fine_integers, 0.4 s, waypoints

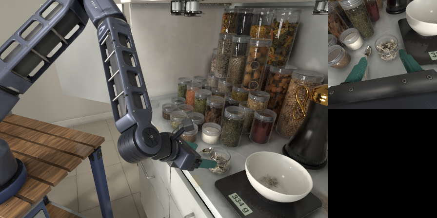R 755 176 60, 56 66 -51, 76 -65 0, 79. Camera 818 -293 453, -33 83 -46, 93 37 0
75514,17632,5981,-21939,-10206,-12547,7898

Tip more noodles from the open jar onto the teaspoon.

80336,20920,2697,-21631,-10393,-12532,7898
